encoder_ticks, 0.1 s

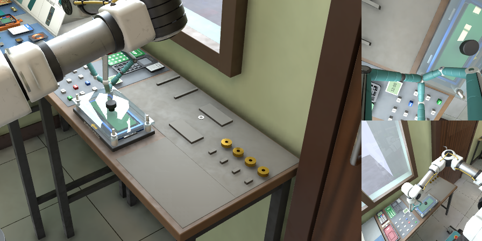R joints 108 1 -105 104 98 -73 -79, 472 175 27, 0 0 -100, -100 0 0, 4, tips 0 -7 165, 8 4 167, -9 4 166. Torso joints 264. Base. Camera 42 -926 782, 42 69 -59, 86 -51 1
3281,2060,851,3235,3162,1220,1145,4,0,-7,165,8,4,167,-9,4,166,264,0,0,2048

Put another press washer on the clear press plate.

3275,2059,846,3235,3156,1224,1146,3,0,-9,166,7,4,167,-8,5,166,264,0,0,2048
